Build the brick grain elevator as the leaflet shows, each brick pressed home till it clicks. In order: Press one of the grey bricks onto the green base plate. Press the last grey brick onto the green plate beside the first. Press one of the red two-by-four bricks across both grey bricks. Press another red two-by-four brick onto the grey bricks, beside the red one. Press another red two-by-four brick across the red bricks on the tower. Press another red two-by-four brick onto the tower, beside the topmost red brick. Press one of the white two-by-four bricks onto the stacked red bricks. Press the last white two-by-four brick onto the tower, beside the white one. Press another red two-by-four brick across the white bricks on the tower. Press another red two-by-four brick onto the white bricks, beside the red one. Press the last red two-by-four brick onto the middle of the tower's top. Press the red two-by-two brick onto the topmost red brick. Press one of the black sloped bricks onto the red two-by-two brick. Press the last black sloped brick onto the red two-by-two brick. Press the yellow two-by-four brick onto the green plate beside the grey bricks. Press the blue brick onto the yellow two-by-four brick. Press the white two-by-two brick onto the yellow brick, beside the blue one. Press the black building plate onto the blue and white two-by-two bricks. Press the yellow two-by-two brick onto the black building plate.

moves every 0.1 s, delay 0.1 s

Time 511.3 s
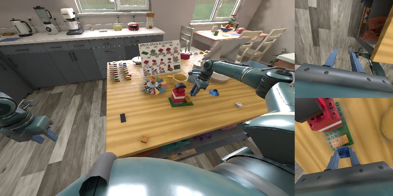C543 R584615387482598501504500600030e604545315 L399602297500600500598500520041e371528231 E480544

R488506502500493500500
R493505502500496500500
R497502501500498500500
R499501500
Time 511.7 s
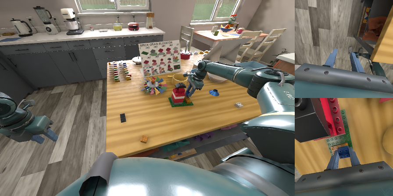C543 R577618388482598499489499599030e601547318 L399602297500600500598500520041e371528231 E480544

hold
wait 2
R499503500
R498507500
R498507500
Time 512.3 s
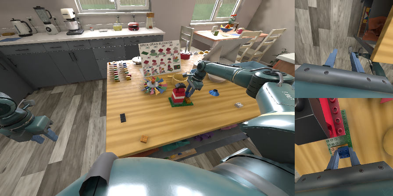C543 R576619389482598499489499599030e600547318 L399602297500600500598500520041e371528231 E480544

R499505500
R500504500
R500503500
R501501500
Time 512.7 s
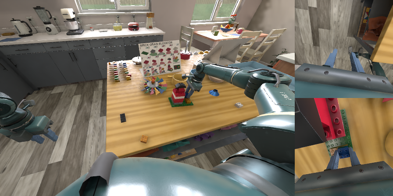C543 R576621389482598499489499599030e600548318 L399602297500600500598500520041e371528231 E480544

hold
R500501500
R499501501
R499501500
R499501499
R500501499
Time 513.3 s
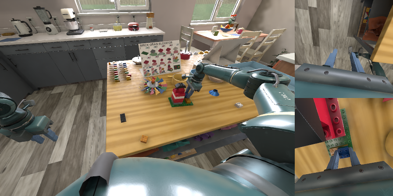C543 R576621389482598499489499599030e599548318 L399602297500600500598500520041e371528231 E480544

R500502500
R500507500
R500513500
R500515500
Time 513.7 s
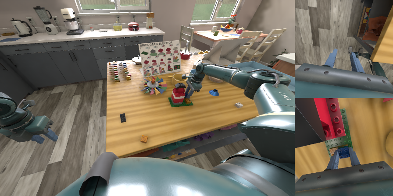C543 R575622389482598499489499599030e600548318 L399602298500600500598500520041e371528231 E480544

R500516500
hold
R500516500
hold
